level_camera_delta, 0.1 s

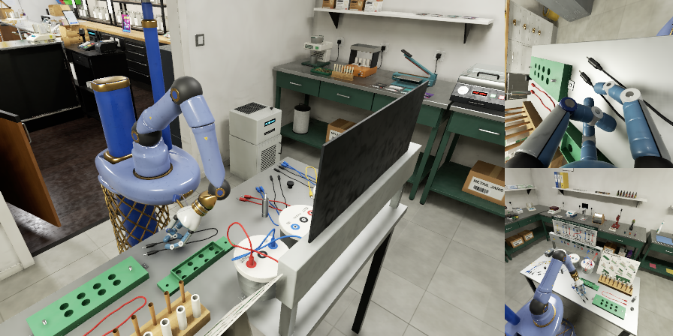R -277 755 776, -71 64 -31, 59 77 24, 26, tips 0 28 102, 15 9 146, -15 9 146. Base. Camera 794, 1 51 86, 100 -2 0

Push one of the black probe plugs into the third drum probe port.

R479512488500498500499t500500499i499499500m499500500 B500500500
